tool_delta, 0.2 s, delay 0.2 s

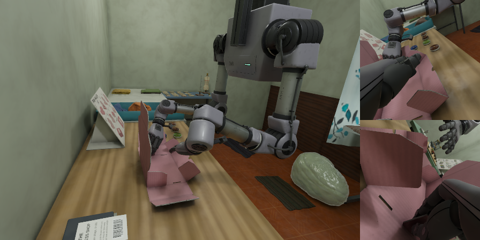R -115 446 854, -36 88 -30, 27 -20 -94, 0, tips 15 39 124, 21 50 125, 5 52 125, -12 43 56, -28 40 51. L 71 375 628, 15 97 19, 39 12 -91, 30, tips 55 -104 74, 30 -143 97, 5 -153 102, -20 -145 97, -44 -122 85. Base. Camera 1256, 2 31 95, 100 -6 0

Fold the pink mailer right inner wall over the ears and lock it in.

R505499503500501500500t507527487i499484493m500485491r500500500l500499501 L474468511521525494501i500500501m500500500r500500500l500500500 B500500500
